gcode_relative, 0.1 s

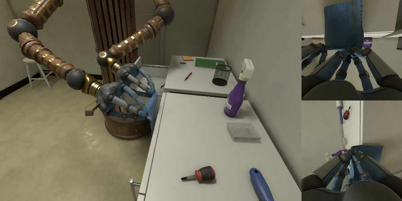R 825 -307 864, 78 54 -32, -59 45 -67, 0, tips 0 -5 181, 9 3 183, 1 14 181, -12 1 182. L 726 -203 869, 87 35 -34, -49 57 -66, 1, tips 0 13 181, 10 -1 183, -1 -8 182, -12 -3 180. Camera 1188 -504 1223, -67 45 -59, 56 83 -1

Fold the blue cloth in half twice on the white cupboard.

T1 G91 G1 X-4.8 Y-0.3 Z9.1 A-0.9 B1.1 C-0.2 S0.0
T2 G91 G1 X-6.5 Y0.3 Z8.9 A-0.4 B0.8 C-0.1 S0.0
